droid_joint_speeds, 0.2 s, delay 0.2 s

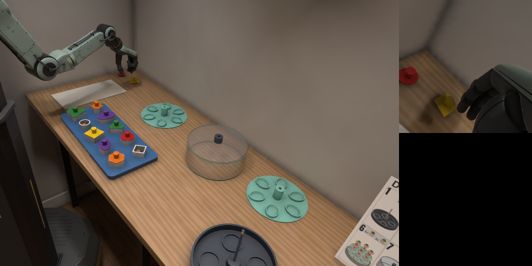R joints 40 22 85 -4 -71 5, 578 -414 102, -1 0 -100, 70 -71 -1, 34, tips 19 29 148, 31 83 150, 8 83 150, -14 48 80. Torso joints 774. Base. Camera -962 -575 812, 80 -15 -58, -11 -99 10

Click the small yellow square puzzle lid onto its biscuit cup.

[0.01, 0.31, -0.78, 0.15, 0.47, -0.21, 0.70, 0.000, 0.000, 0.000, 0.000, 0.000, 0.000, 0.000, 0.000, 0.000, 0.000, 0.000, 0.000, 0.000, 0.000, 0.000, 0.00]
